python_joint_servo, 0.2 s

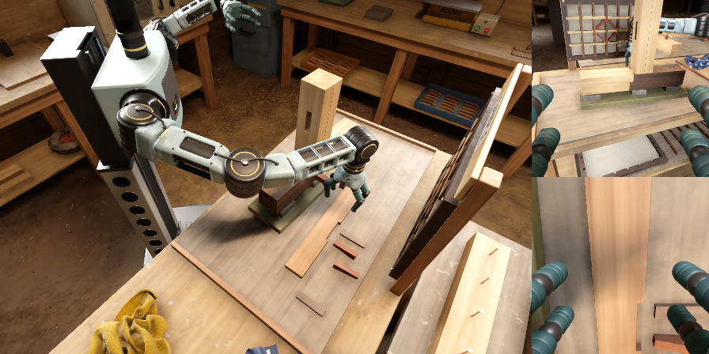R joints 77 35 -73 55 -104 91 -117, 605 -306 86, 0 -1 -100, 70 -71 1, 73, tips 19 -45 131, 19 45 131, -19 45 131, -19 -45 131. L joints 136 115 -115 101 -26 82 -156, 378 387 350, 40 -91 -13, -91 -41 3, 95, tips 19 56 131, 19 -55 131, -19 -55 131, -19 55 131. Torso joints 667. Base. Camera 296 -828 807, 9 66 -75, 99 -13 0
right.servo_j([1.340, 0.616, -1.277, 0.955, -1.822, 1.589, -2.039])
right.gripper.move(0.073)
right.move_thumb(0.019, -0.045, 0.131)
right.move_index(0.019, 0.045, 0.131)
right.move_middle(-0.019, 0.045, 0.131)
right.move_ring(-0.019, -0.045, 0.131)
left.servo_j([2.369, 2.014, -2.000, 1.764, -0.458, 1.437, -2.730])
left.gripper.move(0.095)
left.move_thumb(0.019, 0.056, 0.131)
left.move_index(0.019, -0.055, 0.131)
left.move_middle(-0.019, -0.055, 0.131)
left.move_ring(-0.019, 0.055, 0.131)
torso.move(0.667)
base.move(0.000, 0.000, 0.000)

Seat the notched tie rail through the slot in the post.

right.servo_j([1.333, 0.616, -1.275, 0.950, -1.818, 1.581, -2.045])
right.gripper.move(0.074)
left.gripper.move(0.096)
left.move_index(0.019, -0.056, 0.131)
left.move_middle(-0.019, -0.056, 0.131)
left.move_ring(-0.019, 0.056, 0.131)
